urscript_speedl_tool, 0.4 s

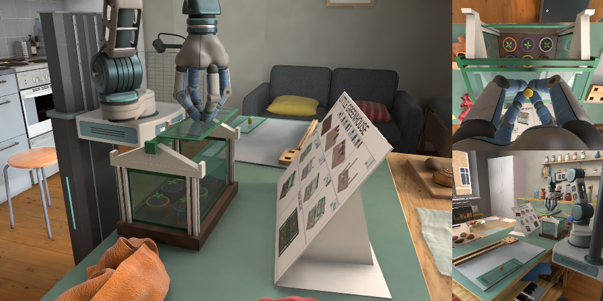R -47 188 738, 0 100 0, 89 0 46, 11, tips 0 -15 156, 16 0 157, 0 15 156, -14 0 156. Base. Camera 1234, 0 35 94, 100 -1 0

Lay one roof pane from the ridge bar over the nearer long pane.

speedl(in_tool([0.001, -0.002, 0.031, 0.00, 0.00, 0.00]), a=5)
rq_move(255)
set_thumb([0.000, 0.000, 0.000])
set_index([0.000, 0.000, 0.000])
set_middle([0.000, 0.000, 0.000])
set_ring([0.000, 0.000, 0.000])
set_base([0.000, 0.000, 0.000])
